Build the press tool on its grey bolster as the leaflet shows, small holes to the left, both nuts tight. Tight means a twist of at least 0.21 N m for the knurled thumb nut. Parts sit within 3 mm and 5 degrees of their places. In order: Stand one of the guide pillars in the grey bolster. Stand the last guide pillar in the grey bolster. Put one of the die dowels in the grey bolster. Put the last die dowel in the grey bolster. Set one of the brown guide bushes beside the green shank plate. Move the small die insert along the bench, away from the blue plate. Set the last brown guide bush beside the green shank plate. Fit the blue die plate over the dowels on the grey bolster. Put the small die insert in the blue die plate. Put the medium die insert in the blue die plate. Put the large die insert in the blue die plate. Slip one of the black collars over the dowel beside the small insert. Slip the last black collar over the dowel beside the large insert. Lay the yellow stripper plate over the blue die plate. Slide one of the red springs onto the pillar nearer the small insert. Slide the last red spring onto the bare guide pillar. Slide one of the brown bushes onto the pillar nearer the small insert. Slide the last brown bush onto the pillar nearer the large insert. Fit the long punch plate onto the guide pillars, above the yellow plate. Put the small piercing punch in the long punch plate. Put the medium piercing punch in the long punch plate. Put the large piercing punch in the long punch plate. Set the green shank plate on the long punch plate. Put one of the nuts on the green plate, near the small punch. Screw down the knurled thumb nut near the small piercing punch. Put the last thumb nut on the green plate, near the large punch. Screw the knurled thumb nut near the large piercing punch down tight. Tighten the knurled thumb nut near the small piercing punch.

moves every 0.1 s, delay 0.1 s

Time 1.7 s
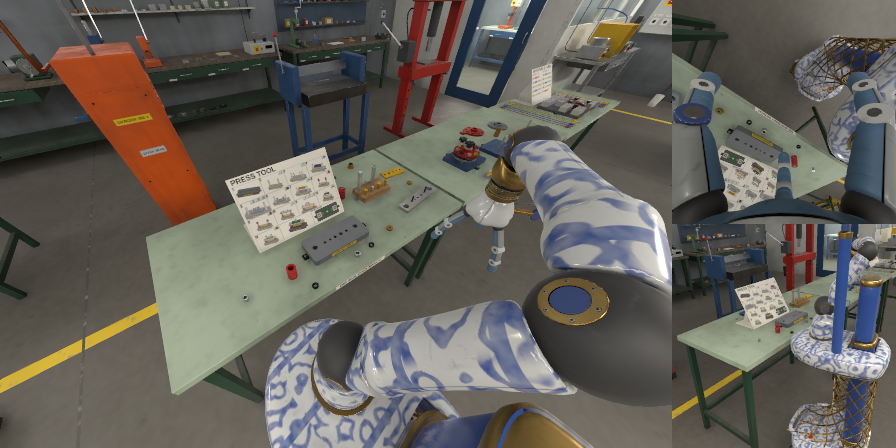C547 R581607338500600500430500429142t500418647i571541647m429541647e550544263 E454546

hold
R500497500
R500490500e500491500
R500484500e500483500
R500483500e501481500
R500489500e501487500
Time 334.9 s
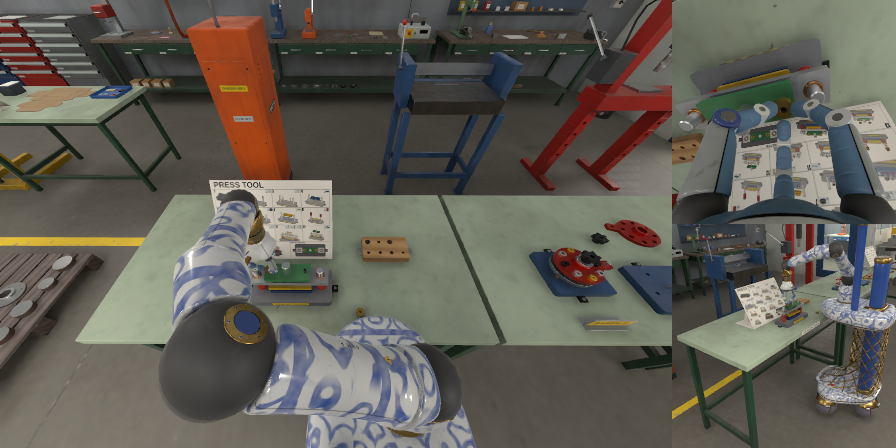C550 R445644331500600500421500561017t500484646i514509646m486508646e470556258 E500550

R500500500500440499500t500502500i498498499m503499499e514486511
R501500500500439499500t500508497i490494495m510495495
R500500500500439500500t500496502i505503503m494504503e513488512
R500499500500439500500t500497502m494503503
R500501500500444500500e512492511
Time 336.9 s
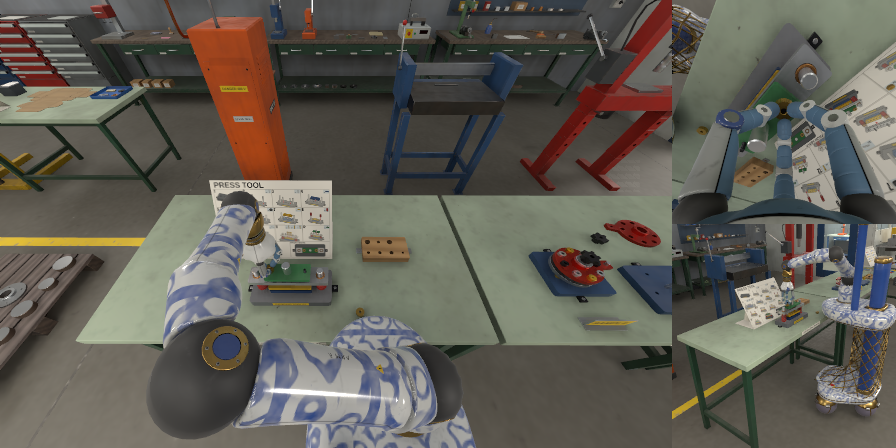C550 R445645332500600500493500600013t500485647i512506646m488508646e466562256 E500550

R499505500500561500500i502506502e487521493
R499505500500560500500i503506502m496501502e488521494
R500505500500561500500e489520495
R500505500500561501500e490520496
R500505500500561501500e491519496
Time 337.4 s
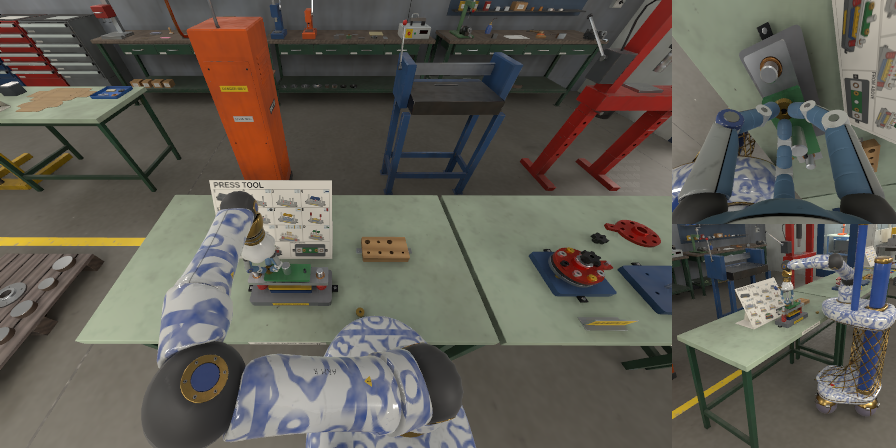C550 R445645332501600501585499553013t500485647i512507646m488508646e460572252 E500550

R499505500500561501500i503506503e491520497
R499505500500561500500m495501503e492519498
R499505500500560500500i504505503e493518498
R499505500500556501500e494516497
R499505499500537501500e495513499
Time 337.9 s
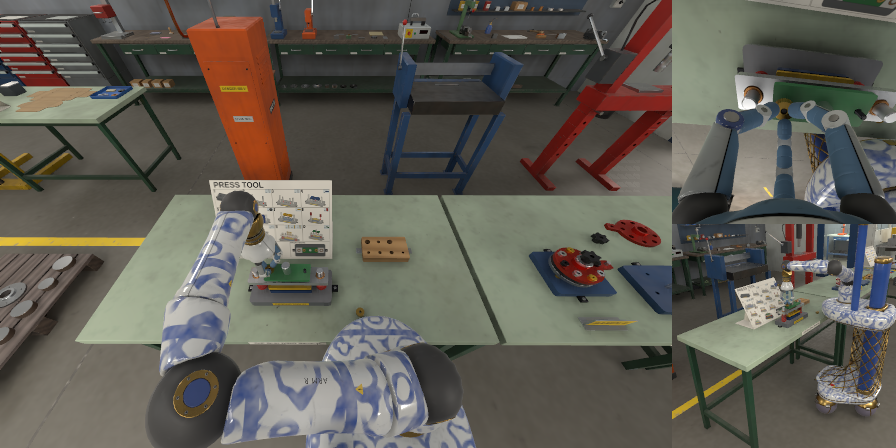C550 R445645332501600500587500450013t500485647i512507646m488508646e456580251 E500550

Re497508499
Rm494500503
R499505500500501500500
Ri505506502
Rm493500502
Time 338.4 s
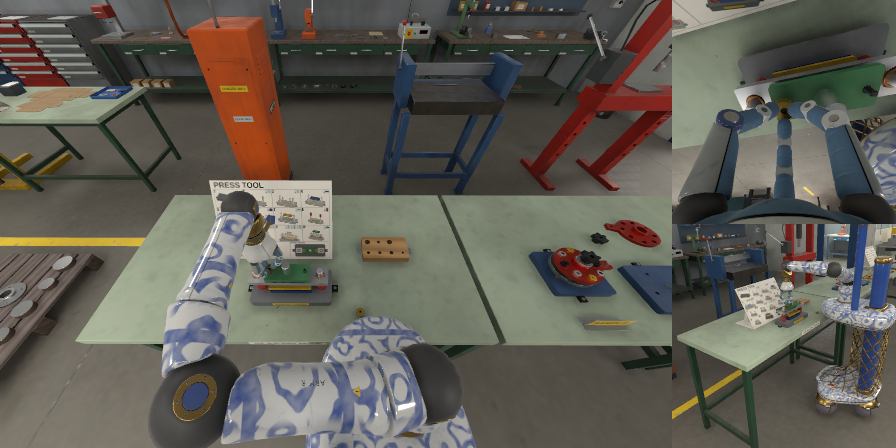C550 R445645332500600500574500433013t500485647i512507647m488508647e455583251 E500550

R500501500
R500498500500497500500
R500497500500477500500i502501501m493501502
R500497499500456500500i498496499m497501501
R500498500500445500500i497495499m503500499e506485500
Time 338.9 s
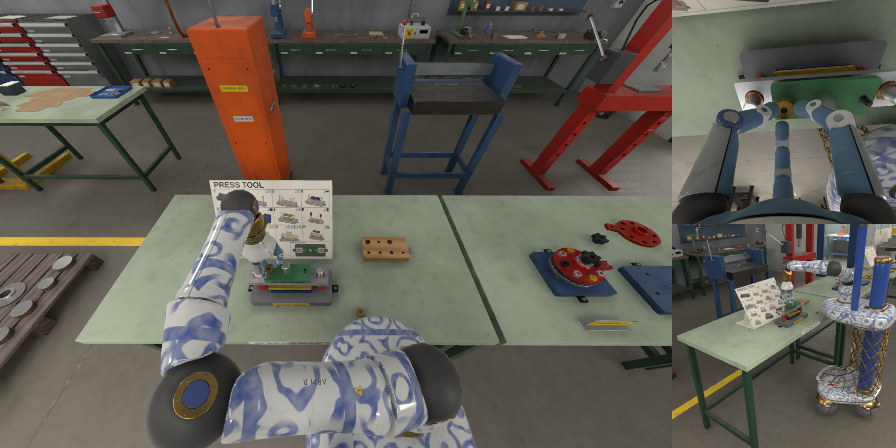C550 R446645332500600500582500443021t500485647i517513648m483507648e456581251 E500550

R500499500500443500500i497496499m505500499
R500500500500443500500i498498499e507485501
R501500500500443500500m503500499
R500500500500442500500e508484503
R500500500500442500500
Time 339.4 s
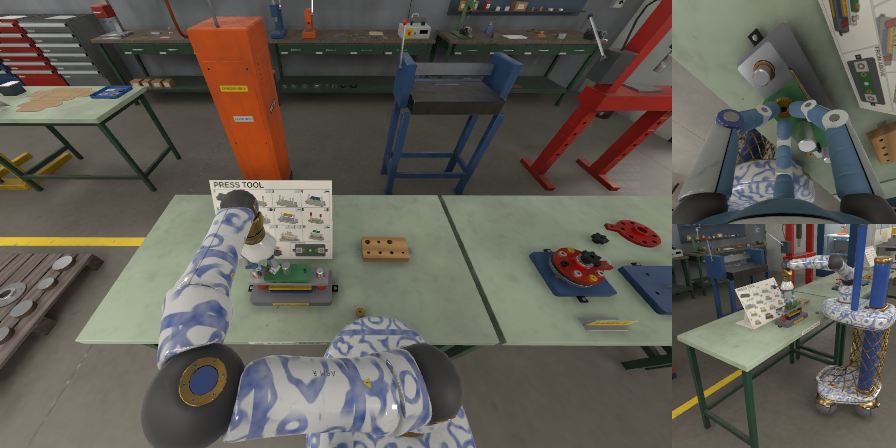C550 R446645331500600500586500551015t500485647i513508647m487508647e459572252 E500550

R500500500500443500500e509484504
R501500500500443500500
R501500500500443500500e511483506
R500499500500442500500
R500499500500442500500e511484508
